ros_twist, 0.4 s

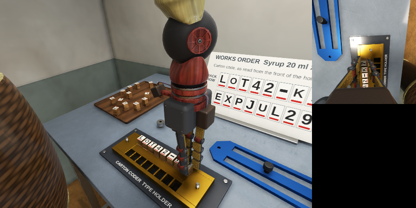R 255 -404 50, 0 0 -100, -91 41 1, 19. Base. Camera -24 -451 370, 81 33 -49, 32 -94 -9

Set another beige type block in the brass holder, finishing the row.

twist: {linear: {x: 0.000, y: 0.000, z: 0.002}, angular: {x: 0.01, y: 0.01, z: 0.00}}
gripper: {position: 0.030}
cmd_vel: {linear: {x: 0.000, y: 0.000}, angular: {z: 0.000}}
